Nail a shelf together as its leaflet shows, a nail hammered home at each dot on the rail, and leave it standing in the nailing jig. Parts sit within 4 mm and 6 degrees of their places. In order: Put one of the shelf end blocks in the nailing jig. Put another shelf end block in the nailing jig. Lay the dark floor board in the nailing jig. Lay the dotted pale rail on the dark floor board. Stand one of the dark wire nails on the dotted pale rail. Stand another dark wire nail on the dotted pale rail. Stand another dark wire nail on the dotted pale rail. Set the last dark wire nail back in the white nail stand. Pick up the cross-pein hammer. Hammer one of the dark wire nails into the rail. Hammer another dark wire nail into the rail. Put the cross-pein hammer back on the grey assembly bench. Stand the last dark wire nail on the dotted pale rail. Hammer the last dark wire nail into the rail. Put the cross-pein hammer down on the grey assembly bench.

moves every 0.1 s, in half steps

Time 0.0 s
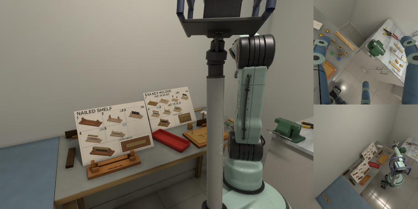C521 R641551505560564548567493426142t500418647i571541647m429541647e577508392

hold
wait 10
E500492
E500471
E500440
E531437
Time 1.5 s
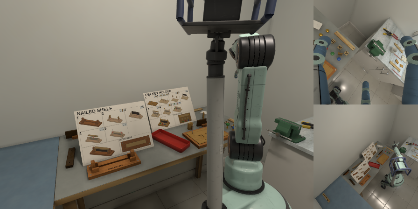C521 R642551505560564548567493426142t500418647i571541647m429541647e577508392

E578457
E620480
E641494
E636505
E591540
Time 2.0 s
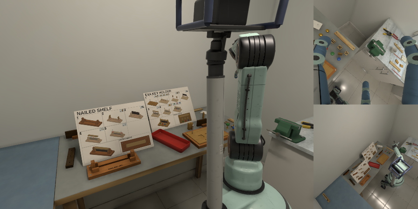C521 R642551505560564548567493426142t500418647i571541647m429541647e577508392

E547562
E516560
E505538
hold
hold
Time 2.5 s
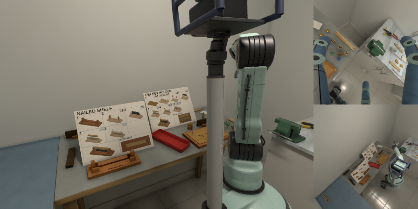C521 R641551505560564548567493426142t500418647i571541647m429541647e577508392

hold
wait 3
E500505
E500525
E500551
E500568
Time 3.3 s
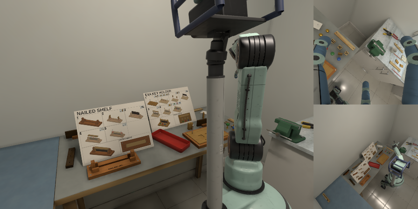C521 R642551505560564548567493426142t500418647i571541647m429541647e577508392

E500564
E500542
hold
hold
hold
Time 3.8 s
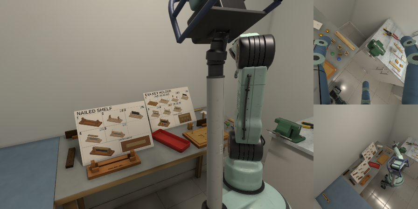C521 R641551505560564548567493426142t500418647i571541647m429541647e577508392

hold
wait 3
B501496500
B502489500
B504482500
B505477500
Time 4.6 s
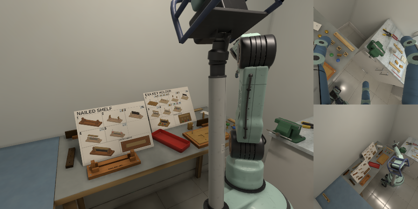C521 R645551507560564548567493426142t500418647i571541647m429541647e580508395

B506472499
B507469499
B507467499
B507466500
B507467500
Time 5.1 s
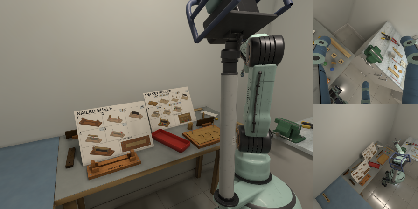C521 R659551518560564548566493426142t500418647i571541647m429541647e594508406

B507469500
B506472499
B505477499
B504482500
B503487500
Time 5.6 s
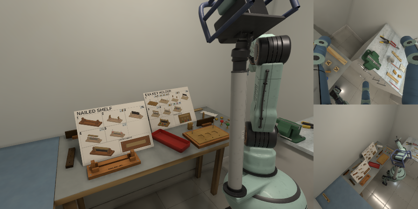C521 R670551527560564547566493425142t500418647i571541647m429541647e605508415

B501494500
hold
hold
hold
hold
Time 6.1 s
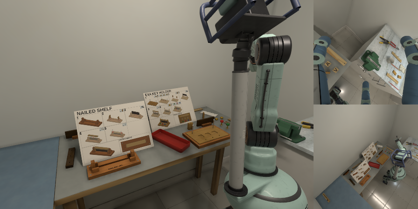C521 R671551528560564548566493425142t500418647i571541647m429541647e606508416

R492502534502492510500t500502500i498499500m502499500
R480506568506482518500t500512500i490494500m510494500
R474512598506474526500i490494500m510494500
R468516612508468532500t500510499i491495499m509495499
R462524614507464535500t500507499i491495499m509495499
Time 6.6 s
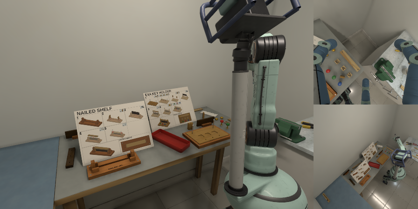C521 R665554547538571559578509438122t500431647i560534647m440534647e610507429

R460534611505462539500t500505500i490495500m510495500
R455548607504460541500t500505500i489494500m511494500
R452560599502458542500t500506500i489494500m511494500
R449574585497458542500t500508500i490494500m510494500
R446586577493458543500t500509500i490494500m510494500
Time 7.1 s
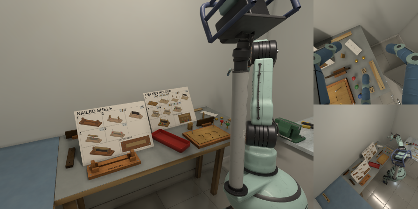C521 R652568575487576564586541468092t500441646i544526647m456526647e623513456

R445596564491458542500t500509500i490494500m510494500
R444604550487460540500t500509500i490494500m510494500
R444610535486462538500t500508500i491495500m509495500
R444616524485464535500t500512500i496497500m504497500
R446618514483466530500t500512500i496498500m504498500
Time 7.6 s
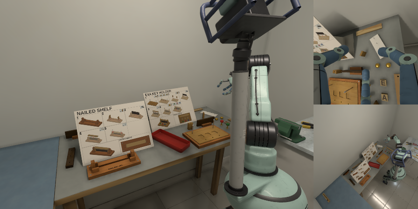C521 R635596586442570541574567490062t500455647i531518647m469518647e636531484

R448618506482468527500t500508500i499500500m501500500
R450618496481470525500t500507498i487493496m513493496
R451612492482472523500t500504500i499499500m501499500
R458596491483476519500t500508498i491495497m509495497
R471572492488484512500t500501501i505503502m495503502
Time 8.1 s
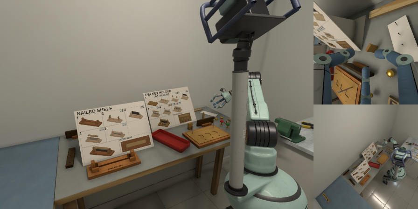C521 R622626585420560511559580496043t500468646i524514645m476514645e641557503

R485538494495492507500t500499501
hold
hold
R500500500
R497502501
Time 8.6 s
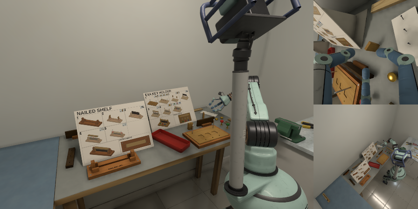C521 R620631584418557506557582496050t500467647i529517647m471517647e642561506

R484510502
R471520503
R457528504
R449532502
R452532501498502499500
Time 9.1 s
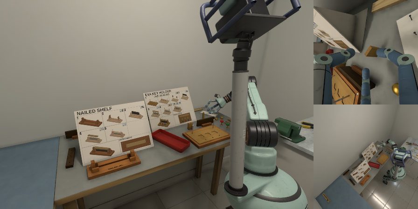C521 R611637585418557506557582496050t500467647i529517647m471517647e637562507

R458528502
R464526502
R471520503
R482510501
hold
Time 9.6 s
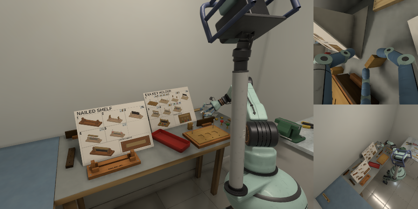C521 R602643586418557507557582495050t500467647i529517647m471517647e633564509

hold
R502500501
Ri498498501m502498501
hold
Ri497498500m503498500
Ri496498500m504498500
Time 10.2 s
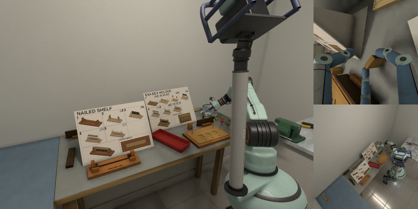C521 R602643586418558507557582495047t500467647i527515648m473515648e633564509

Ri496498499m504498499
Ri496498499m504498499
Ri496498499m504498499
hold
hold
Ri497499500m503499500
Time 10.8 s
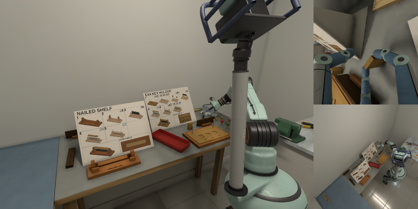C521 R602643586418558507557582495041t500467647i523513647m477513647e633564509

hold
hold
Ri496499500m504499500
R500498500i495499499m505499499
R500488500
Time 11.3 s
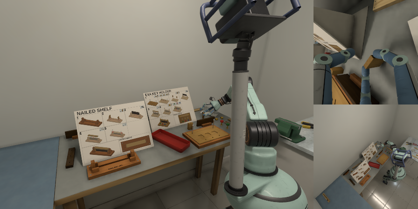C521 R602642586418558507557582495040t500467647i522513648m478512648e633564509

R500474500
R500458500
R500450500
R500454500
R500466500
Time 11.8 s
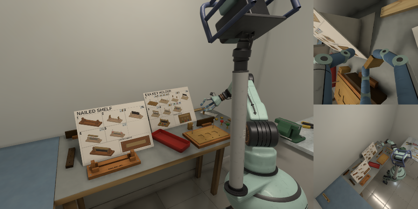C521 R602631586419558507557582495040t500467647i522512648m478512648e632558506

R500480500
hold
hold
hold
R475492476499498502500
R449482450497494501500
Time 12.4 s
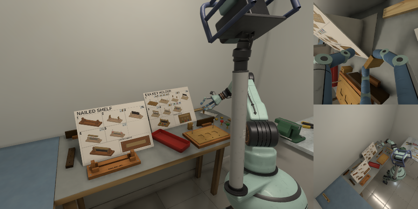C521 R600629584418557506557582495040t500467647i522512648m478512648e631555504

R429474431498492499500
R420472423496490498500
R416472417494490498500
R411472412494490500500
R411474412496490500500
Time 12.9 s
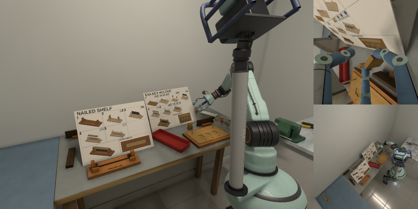C521 R578622562418558498558582497040t500467647i522512648m478512648e619537492

R412476415496488500500
R412478415494488500500
R410480414494490498500
R412482415496490498500
R411484412496488500500
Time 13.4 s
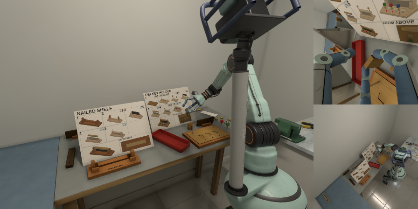C521 R553616538420558488559581499040t500467647i522512648m478512648e609525478

R413488413494490500500
R412490415494490498500
R410492414496488498500
R409494412496490500500
R413496413496490500500
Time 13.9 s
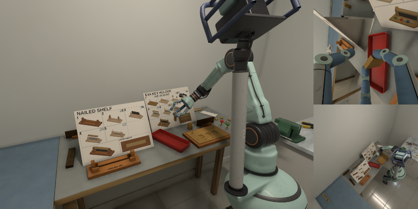C521 R529614514422559478560580501040t500467647i522512648m478512648e601520467

R411496412496490498500
R412500415494490498500
R410502414494490500500
R410506414496490500500
R412508415496490498500
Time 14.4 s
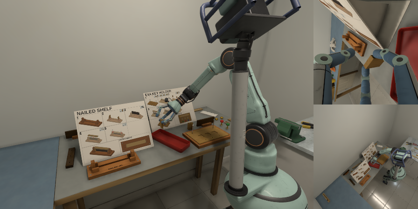C521 R504614490426559468561579504040t500467647i522512648m478512648e592519461

R411510412496490498500
R412512415496490498500
R410514414496490498500
R408516413496490498500
R411518417496492498500
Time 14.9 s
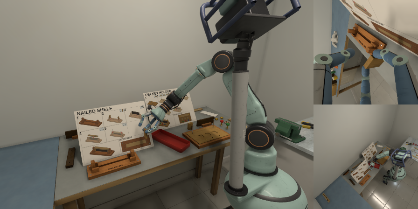C521 R480618466431559459562578507040t500467647i522512648m478512648e579523458

R413520418496492500500
R420528423496492500500
R430534434496492498500
R455534462
R484532487
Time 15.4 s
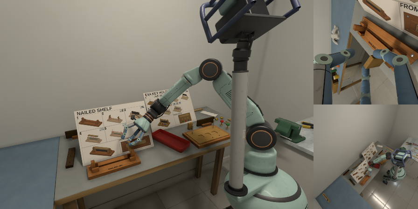C521 R460625447435559452563577509040t500467647i522512648m478512648e564532455

R498520499
hold
hold
hold
R496506505
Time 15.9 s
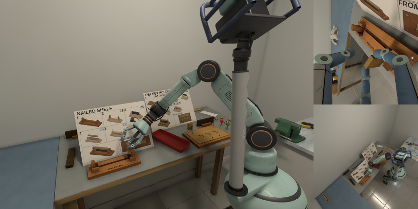C521 R460628446434559453563577509040t500467647i522512648m478512648e562533455

R494512508499500497500
R498516510492500492500
R502518512485500489500
R505518509
R505518504
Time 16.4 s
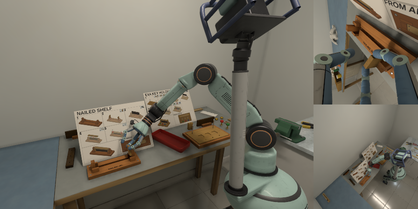C521 R460633449438559448567574504040t500467647i522512648m478512648e560537458

R501510503
R498504506
R497502507
R498502506504500502500
R502500496513500505500
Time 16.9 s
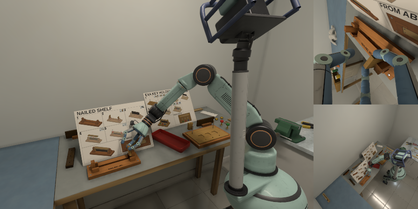C521 R460634450437559450566575506040t500467647i522513648m478511648e559538459

R505502489522500509500
R508506486526498511500i497498499
R508510486523498512500i496497498m506501498
R507516488519500510500i495497498m507501498
R506518492514500508500m507501498
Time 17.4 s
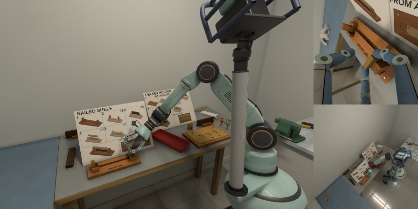C521 R462636447431562462558578522039t500467647i522512648m478511647e561534454

R507518494508500506500i494498498m507501498
R503518497505500504500i493499498
R503516499501500503500
R502514501498500504500
R500512500
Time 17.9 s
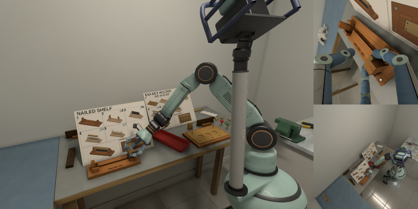C521 R462641446429560463555580523039t500467647i522511648m478511647e559535455

R500510500
R500506500
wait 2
Ri495500499m505500499
Ri498500500m502500500
Rt500499500i501501500m499501500
Rt500496500i503502500m497502500
Rt500494500i505503500m496503500
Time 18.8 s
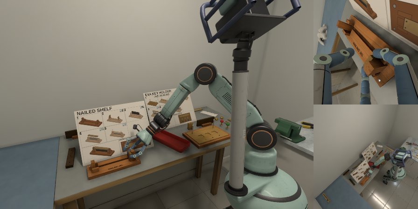C521 R462642446429560463555580523044t500464647i524512647m476513647e559536455

Rt500497500i510507499m491506499
Rt500502500i510508499m494505499
Ri509508499
Ri506508500m498503500
Ri500501500
